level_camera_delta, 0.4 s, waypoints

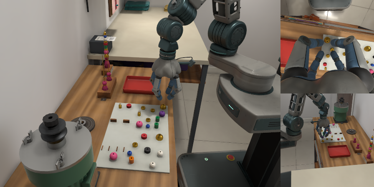R 104 477 765, 0 100 0, -66 0 -76, 36, tips 0 -28 157, 27 0 157, 0 28 158, -28 0 158. Base. Camera 555, 1 53 85, 100 -1 0

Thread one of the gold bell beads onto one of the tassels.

R500555499500500500501i501500500m500500500r500500500 B500500500
